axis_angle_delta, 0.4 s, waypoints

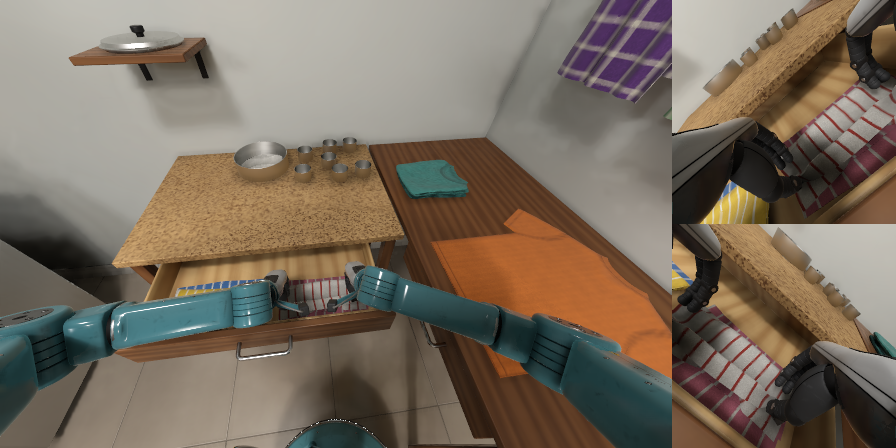R 472 -43 716, -4 3 -100, 99 12 -4, 21, tips 16 29 124, 21 65 126, 4 65 125. L 450 136 716, -3 -4 -100, -99 -13 3, 21, tips 15 -28 124, 21 -65 125, 4 -65 125. Base. Head 0 47. Camera 170 0 1307, 68 0 -73, 0 -100 0

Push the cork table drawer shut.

right position: 0.4 0.1 3.0; rotation: 0.06 -1.00 -0.01 1.0; gripper: 2.2; thumb: 0.0 -0.1 0.0; index: 0.0 0.1 0.0; middle: 0.0 0.0 0.0
left position: 0.4 0.1 3.0; rotation: -0.06 -0.97 0.24 1.0; gripper: 2.3; thumb: 0.0 0.1 0.0; index: 0.0 -0.1 0.0; middle: 0.0 -0.1 0.0
base: 0.0 0.0 0.0
head: 0.0 0.2
